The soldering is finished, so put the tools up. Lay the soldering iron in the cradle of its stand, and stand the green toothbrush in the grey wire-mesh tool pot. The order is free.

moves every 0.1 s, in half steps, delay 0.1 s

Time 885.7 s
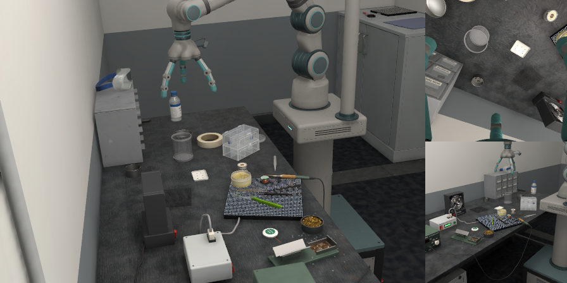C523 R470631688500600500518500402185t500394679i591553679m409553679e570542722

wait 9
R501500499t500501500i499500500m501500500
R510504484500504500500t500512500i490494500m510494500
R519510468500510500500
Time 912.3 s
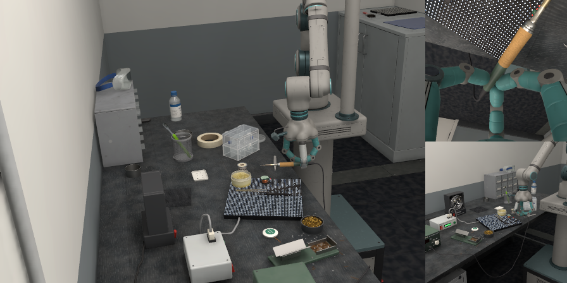C523 R568689631507600499506500600010t500479661i506506660m489507659e590547706

R485450414496454502500
R488464420493438502500
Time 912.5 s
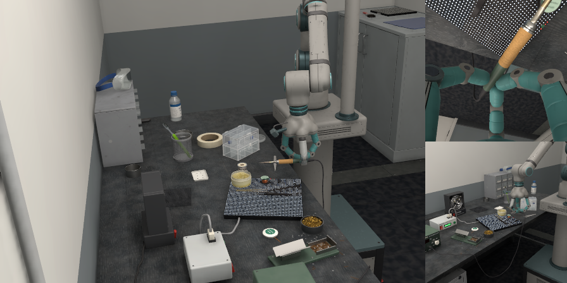C523 R567683622507600499494501600010t500479661i506506660m489507659e589548702

R491474428489430503500
R493478432486428506500
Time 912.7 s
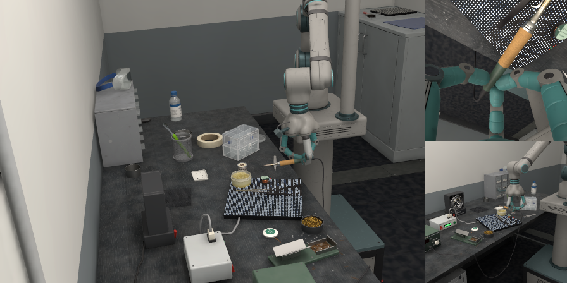C523 R565679613506600498470504595009t500479661i506506660m489507659e589549698

R494480434483428509500
R494484431482428510500
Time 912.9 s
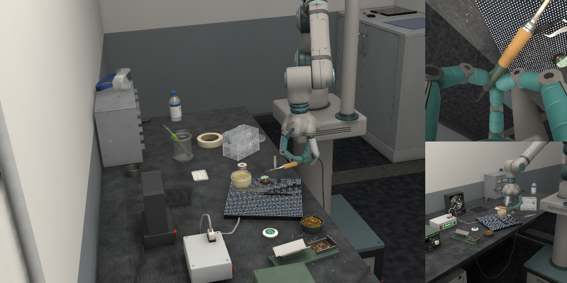C523 R565677606505600494445508583009t500479661i506506660m489507659e589550696

R493484429483428512500
R493488432483428515500
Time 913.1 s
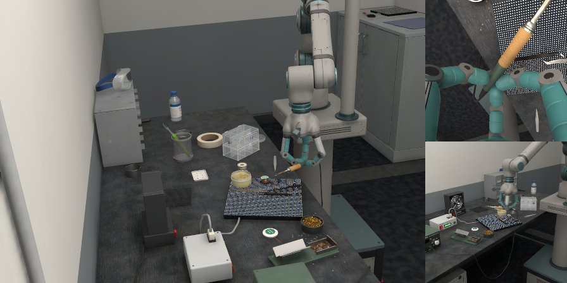C523 R564676598503599489424510564009t500479661i506506660m489507659e589551693

R493490432482428516500
R491492431482428519500
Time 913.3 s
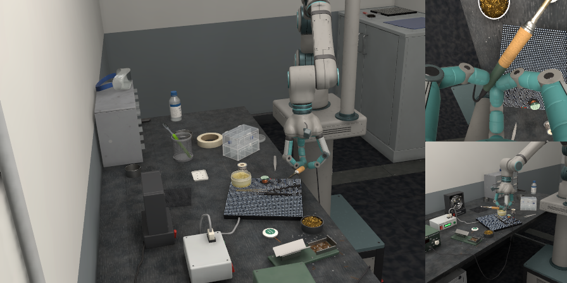C523 R563674590501599484409508541009t500479661i506506660m489507659e589553691

R488492431484430520500
R488494431485430522500
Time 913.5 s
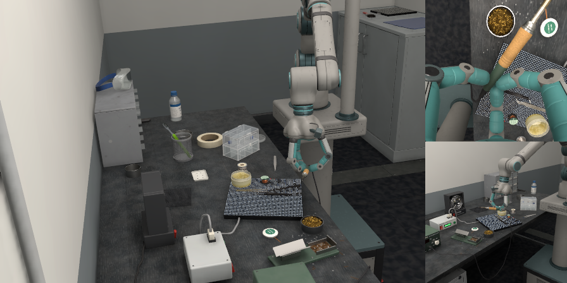C523 R562674582500598478401503514009t500479661i506506660m489507659e589554688

R487498432485430524500
R484500432486430526500
